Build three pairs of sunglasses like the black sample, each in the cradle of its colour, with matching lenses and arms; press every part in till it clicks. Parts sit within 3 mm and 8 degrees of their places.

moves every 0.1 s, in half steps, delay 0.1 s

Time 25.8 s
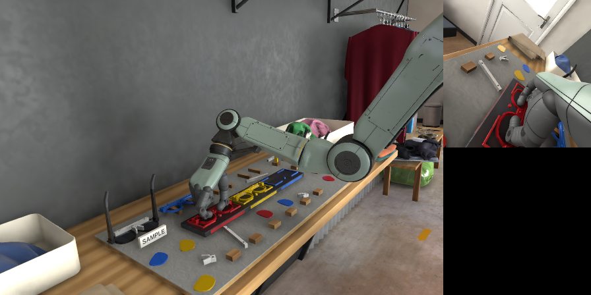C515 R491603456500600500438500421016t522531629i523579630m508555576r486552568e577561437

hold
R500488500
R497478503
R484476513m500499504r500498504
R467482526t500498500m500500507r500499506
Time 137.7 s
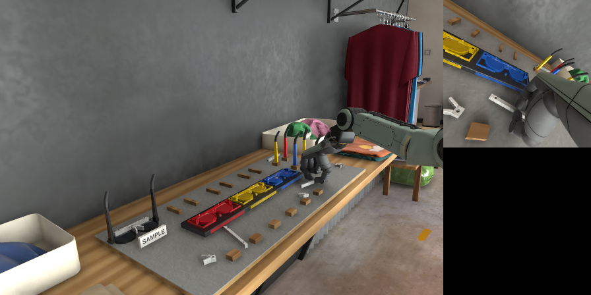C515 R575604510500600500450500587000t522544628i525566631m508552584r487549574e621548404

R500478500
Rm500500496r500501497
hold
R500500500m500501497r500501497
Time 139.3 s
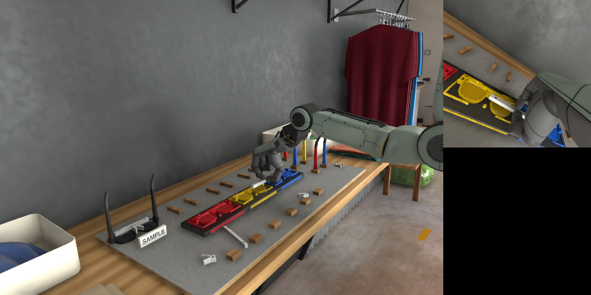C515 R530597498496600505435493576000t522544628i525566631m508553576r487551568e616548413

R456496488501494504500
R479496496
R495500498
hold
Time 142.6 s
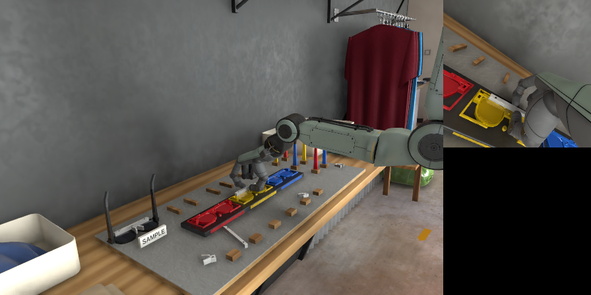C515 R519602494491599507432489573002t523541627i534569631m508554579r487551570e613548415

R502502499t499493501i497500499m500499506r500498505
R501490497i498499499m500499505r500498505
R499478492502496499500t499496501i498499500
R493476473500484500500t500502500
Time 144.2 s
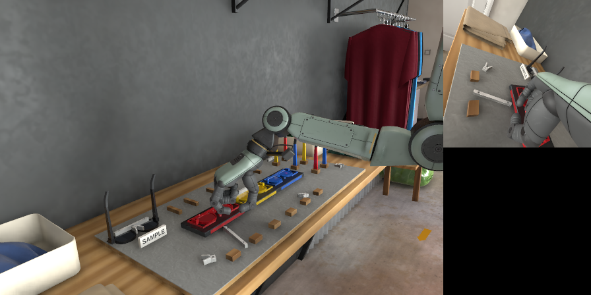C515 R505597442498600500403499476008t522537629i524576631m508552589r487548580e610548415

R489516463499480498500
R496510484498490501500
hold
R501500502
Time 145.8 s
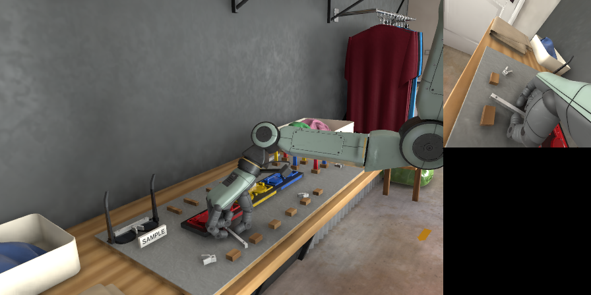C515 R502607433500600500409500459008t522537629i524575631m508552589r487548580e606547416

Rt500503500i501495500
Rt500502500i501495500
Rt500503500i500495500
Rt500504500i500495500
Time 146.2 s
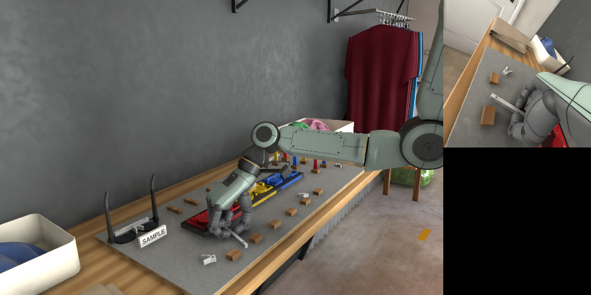C515 R502607433500600500409500459001t522540629i525568631m508552589r487548580e606547416

Rt500504500i500495500
Rt500501499i500499499
Rt501503497i501496497m500500498r500500498
R500500500t501506496i501494495m500499496r500500496
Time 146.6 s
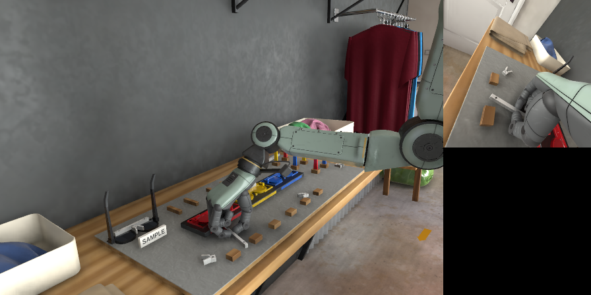C515 R502607433500600500409500459000t522542629i525566631m508552589r487548580e606547416

Rt501507497
R500498500i502493497m500500496r500500496
R500490500m500500496r500500497
R500482500m500500496r500500497
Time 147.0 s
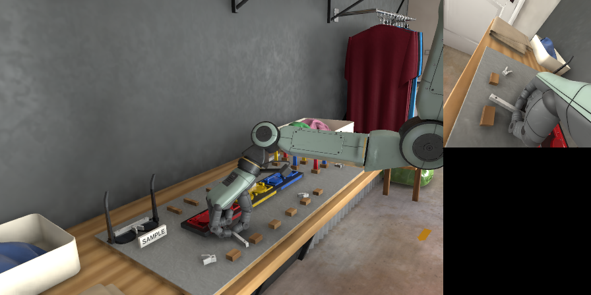C515 R502606433500600500409500459000t522543628i526565631m508552584r487548575e606547416

R500472500i500493496m500500496r500501497
R500468500
R500478500m500500496r500501497
hold
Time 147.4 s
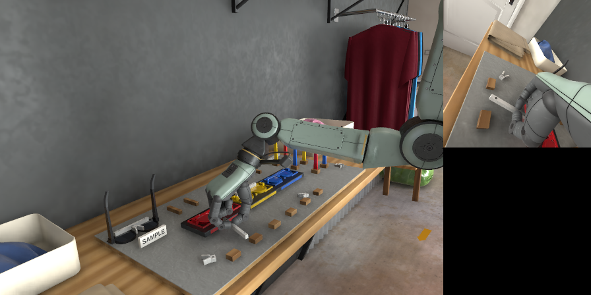C515 R502600433500600500409499459000t522543628i525565631m508552580r487549571e606547416

Rm500501497r500501497
hold
hold
R497500508500510500500m500501499r499502499
R493498520500522500500
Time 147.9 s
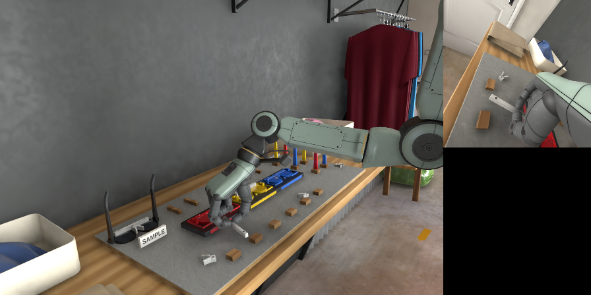C515 R502600433500600500409500459000t522543628i525565631m508553576r487550568e606547416

R488496535499540503500
R484494545499556503500
R482494551499562503500
R480494551501564504500
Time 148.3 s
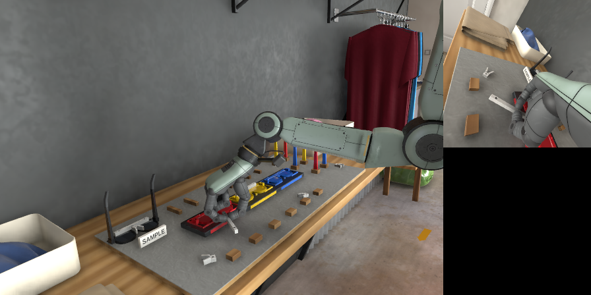C515 R499599440499600499401499486000t522543628i525565631m508554575r486552567e607547415

R480496551501564504500
R482494551501562504500
R482494551503562503500
R481494549503560503500
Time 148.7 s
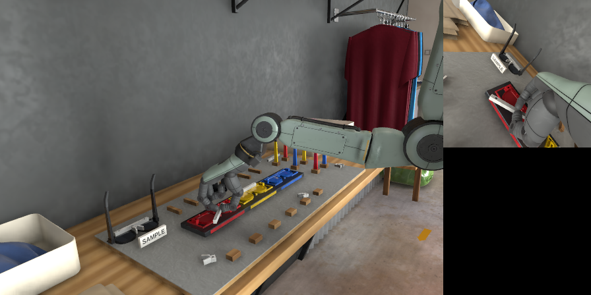C515 R495598450497600499404497528000t522543628i525565631m508554575r486552567e607547415

R481494544503556503500
R486496534503542501500
R491496521503526501500
R497500510502512499500
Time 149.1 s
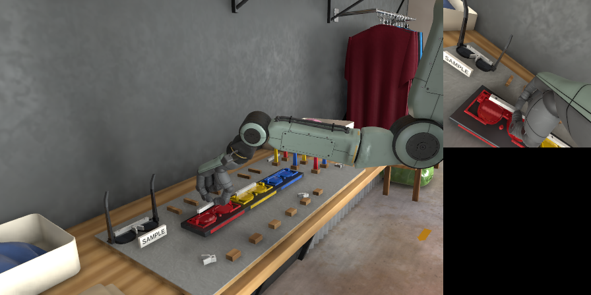C515 R491597461495600502426495567000t522543628i525565631m508554575r486552567e601546416

R499498503502504499500
hold
hold
R501504497503498503500
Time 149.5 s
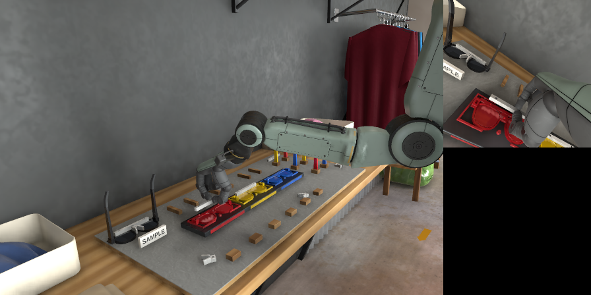C515 R490597463496600504430494572000t522543628i525565631m508554575r486552567e599546416

R501508497507498508500
R501512497507498508500
R504514499505498507500
R502512499
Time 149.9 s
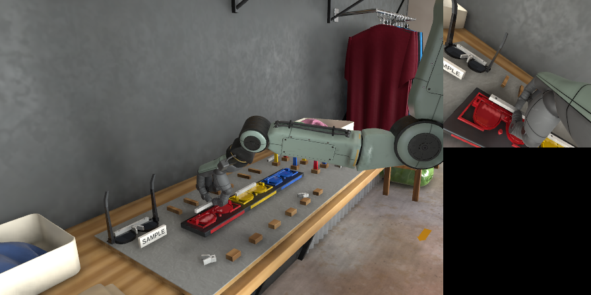C515 R490598462492599507430489571000t522543628i525565631m508554575r486552567e602547415

R501510502
R498506501
R500506500
hold
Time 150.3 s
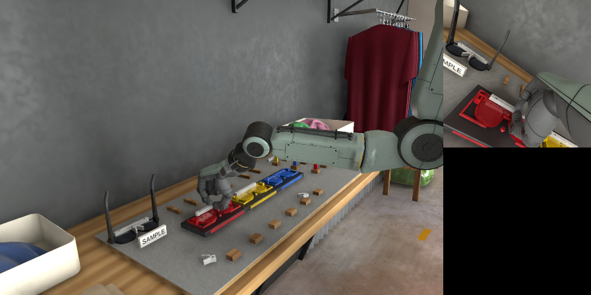C515 R490601462490599508430487570000t522543628i525565631m508554575r486552567e603547415

hold
R502506499t502508497i502491495m500500501
R502512499t502512495i502488492
R502516499i503488492
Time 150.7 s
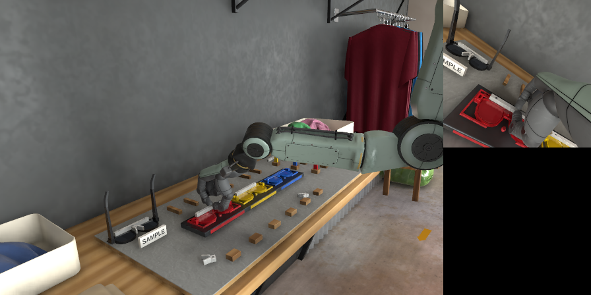C515 R490601462490599508430487570000t522543628i525565631m508554576r486552567e603547415

R502518499i499487492
Rm500500499
R504516500501500497500
hold
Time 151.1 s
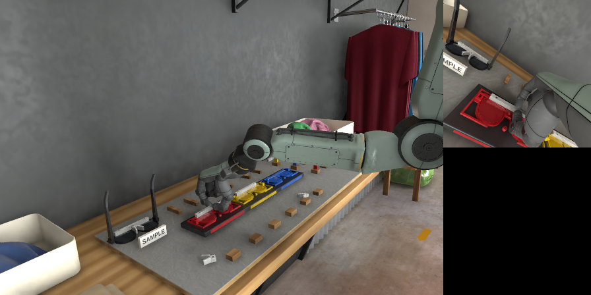C515 R490602462489599508430487570000t522544627i527565631m508554576r486552567e603547415

R502516499
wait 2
R502510499
R500504500t502508497i500488493
Rt501503499i500496498
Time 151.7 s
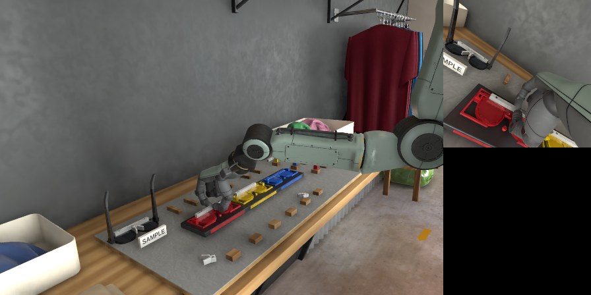C515 R491602462490599508430487571000t522544627i528565631m508554575r486552567e603547415

Rt500500499i499500500
Rt499500500i498501500
Rt500499500i500501500
Rt500498500i500501500
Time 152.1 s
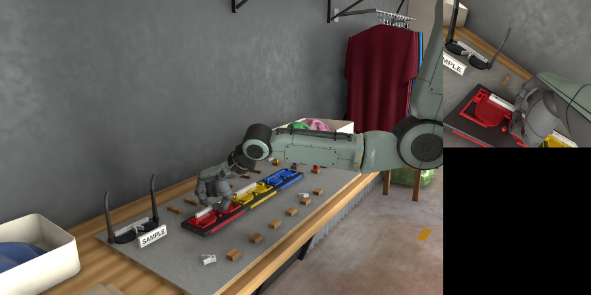C515 R490602462490599508430487570000t523543627i528566631m508554575r486552567e603547415

Rt500496501i500503500
Rt500491503i500509500m500499504r500498503
Rt500489503i497509499m500499507r500499506
Rt500489503i497505500m500500507r501499506
R502502499t500491502m500500507r501499507
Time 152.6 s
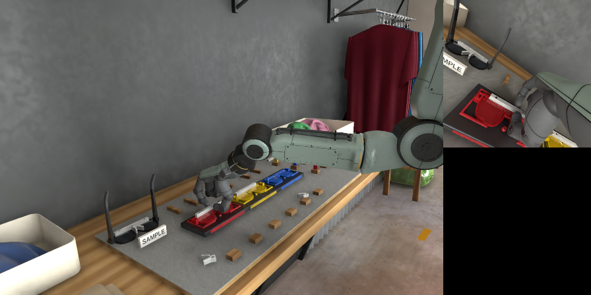C515 R490602462490599509430487570007t523538627i527575631m508553579r486551570e603547415

R502492499t499493502i498500500m500500507r500499506
R502476495500502500500t499495501r500498505
R500456478500508500500t500501501m500500503
R499446461499512498500t500506499
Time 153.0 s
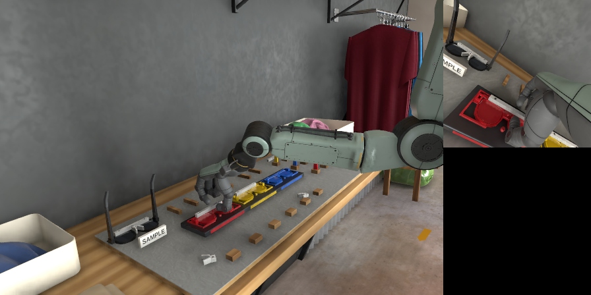C515 R491599462490599508430487571016t522529629i524576630m508553588r486549578e603547415

R499456461499512498500t500507498
R499470470499508498500t500505499
R498486486499504498500
R499496496t500501501
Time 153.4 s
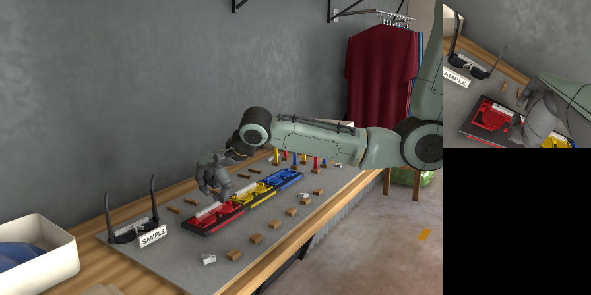C515 R491590454492599509436488576009t522536628i524576630m508553589r487548579e602547413

hold
hold
hold
Rt500496505i498505507
Rt500483516i496520517
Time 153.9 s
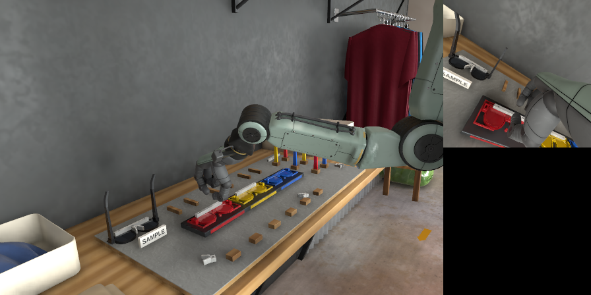C515 R491589454492599509437488576008t522537629i524576630m508553589r487548579e602547413

Rt499467520i496537518
Rt498458512i499537509
Rt499468502i500526500
Rt498483498
